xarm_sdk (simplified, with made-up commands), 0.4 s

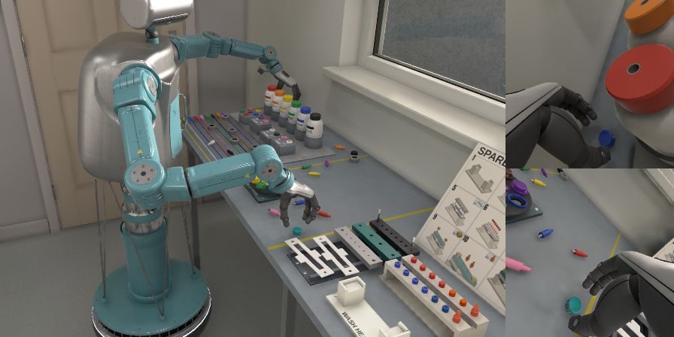R 515 -404 45, 0 -1 -100, 91 42 0, 44, tips 15 17 125, 24 76 125, 6 76 125. L 554 584 45, 0 0 -100, -94 34 0, 44, tips 15 -17 124, 24 -76 125, 7 -77 125. Base. Camera 388 -1457 725, 1 89 -45, 100 0 1
right.set_servo_cartesian([514.7, -404.2, 44.8, -179.8, 0.3, 114.8])
right.set_gripper_position(389)
right.move_thumb(15.3, 17.0, 124.6)
right.move_index(23.6, 76.2, 125.4)
right.move_middle(6.1, 75.7, 125.3)
left.set_servo_cartesian([553.8, 584.1, 45.2, -179.9, 0.2, -109.9])
left.set_gripper_position(390)
left.move_thumb(14.8, -17.3, 124.4)
left.move_index(23.8, -76.0, 125.5)
left.move_middle(6.8, -76.6, 124.9)
base.move(0.0, 0.0, 0.0)

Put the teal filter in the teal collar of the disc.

right.set_servo_cartesian([515.1, -403.9, 39.8, -179.8, 0.3, 114.8])
right.set_gripper_position(383)
right.move_thumb(15.3, 18.1, 124.6)
right.move_index(23.5, 76.4, 125.3)
right.move_middle(6.1, 75.9, 125.4)
left.set_servo_cartesian([554.4, 583.3, 46.2, -179.9, 0.2, -109.9])
left.set_gripper_position(393)
left.move_index(23.8, -76.1, 125.4)
left.move_middle(6.8, -76.6, 125.0)
